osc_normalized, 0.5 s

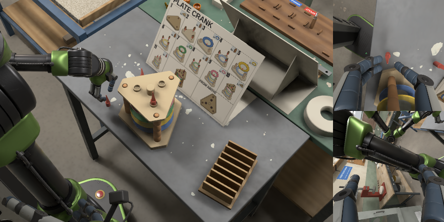R 121 -346 1420, -52 79 -32, 55 2 -83, 126, tips 0 -75 146, 12 74 147, -12 74 147. L 298 218 930, 0 0 -100, 86 51 0, 26, tips 0 22 145, 12 -21 147, -12 -21 147. Base. Camera 228 -602 2019, 19 51 -84, 94 -35 0

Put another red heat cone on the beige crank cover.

[0.000, 0.000, 0.000, 0.000, 0.000, 0.000, -1.00, 0.000, 0.000, 0.000, 0.000, 0.000, 0.000, 0.000, 0.000, 0.000, 0.008, -0.004, -0.281, 0.000, 0.000, 0.000, 0.59, 0.000, 0.000, 0.000, 0.000, 0.000, 0.000, 0.000, 0.000, 0.000, 0.000, 0.000, 0.000]
